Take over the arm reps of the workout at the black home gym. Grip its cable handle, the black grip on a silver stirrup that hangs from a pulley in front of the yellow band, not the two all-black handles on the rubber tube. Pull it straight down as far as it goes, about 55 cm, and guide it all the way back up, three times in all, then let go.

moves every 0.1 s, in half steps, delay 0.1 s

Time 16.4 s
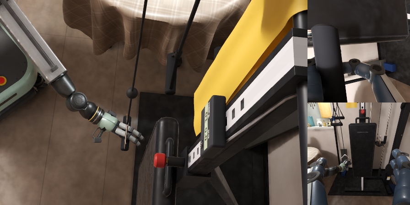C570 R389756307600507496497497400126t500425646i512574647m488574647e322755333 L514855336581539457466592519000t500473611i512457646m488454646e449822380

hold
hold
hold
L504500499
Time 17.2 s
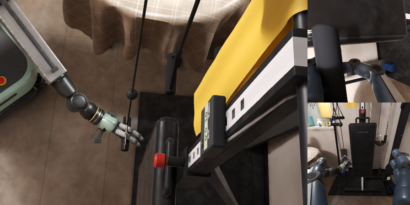C570 R389756307600507496497497400126t500425646i512574647m488574647e322755333 L514852336581539457466592519000t500473611i512458646m488455646e449817380

L502364498
L502354498
L502348500
L502348500
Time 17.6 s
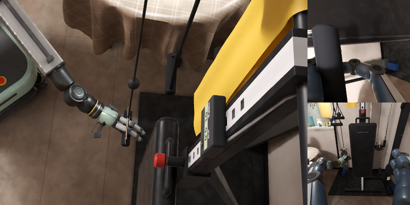C570 R389756307600507496497497400126t500425646i512574647m488574647e322755333 L514830336581539457466592519000t500473612i512458646m488455646e448798381

L504346499
L504346499
L504348499
L502348498
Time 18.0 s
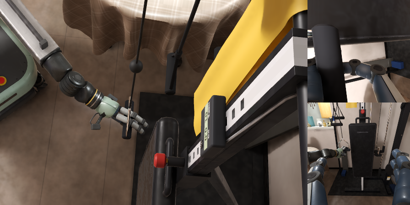C570 R389756307600507496497497400126t500425646i512574647m488574647e322755333 L514805336581539457466592519000t500473612i512458646m488455646e448777381

L502350498
L502350498
L502350498
L502350498
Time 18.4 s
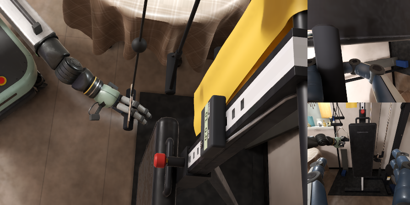C570 R389756307600507496497497400126t500425646i512574647m488574647e322755333 L514781336581539457466592519000t500473612i512458646m488455646e448756381

L502350498
L502350498
L502350498
L502348498
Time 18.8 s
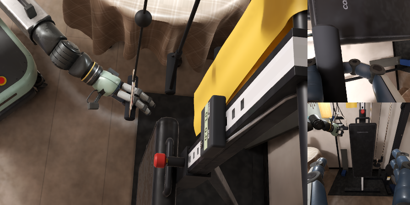C570 R389756307600507496497497400126t500425646i512574647m488574647e322755333 L514756336581539457466592519000t500473612i512458646m488455646e448735381

L504350497
L502362498
L502376498
L502402498
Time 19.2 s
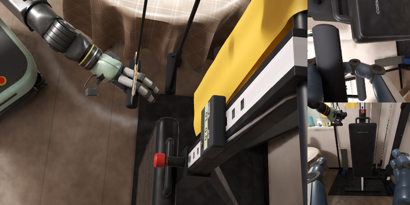C570 R389756307600507496497497400126t500425646i512574647m488574647e322755333 L514732336582539457466592519000t500473612i512458646m488455646e449715380

L502424498
L502452498
L502474498
L502508498
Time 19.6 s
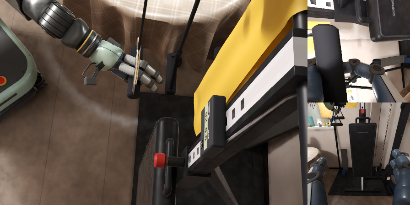C570 R389756307600507496497497400126t500425646i512574647m488574647e322755333 L514719336581539457465592519000t500473612i512458647m488455646e449705379

L502530498t500502497
L500568498t500504499
L500608498t500506501
L502646498t500505499
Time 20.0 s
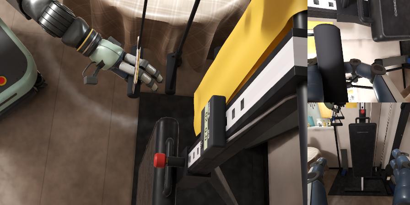C570 R389756307600507496497497400126t500425646i512574647m488574647e322755333 L514721336582539457466592518000t500476613i512460647m488458646e449709380

L502666498t500501496
L502678498t500497492
L502682500
L502684500
